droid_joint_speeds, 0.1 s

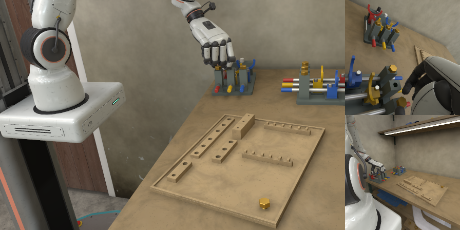R joints -59 29 103 -63 70 101, 460 400 96, -1 -1 -100, 82 -57 0, 18, tips 24 38 155, 24 92 157, 9 63 96, -14 59 84, -31 57 76. Torso joints 546. Base. Camera 798 -847 541, -36 83 -42, 93 34 -13

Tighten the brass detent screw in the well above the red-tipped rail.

[0.20, -0.46, 0.74, -0.40, -1.51, -0.37, 0.88, -0.001, 0.027, -0.002, 0.000, 0.000, 0.000, -0.005, -0.008, 0.027, -0.003, 0.004, 0.022, 0.000, 0.000, 0.000, 0.000, 0.000, 0.000, 0.00]
